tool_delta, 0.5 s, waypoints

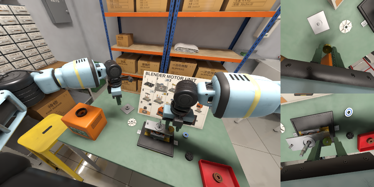R 150 406 235, 1 100 -1, 97 -1 -24, 38. L -130 402 408, 0 100 0, 22 0 -98, 26. Base. Head 12 40. Camera 1344, 0 64 77, 100 0 0

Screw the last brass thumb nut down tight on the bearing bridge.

R510523393500500446503 L570589453499500443474 B500500500
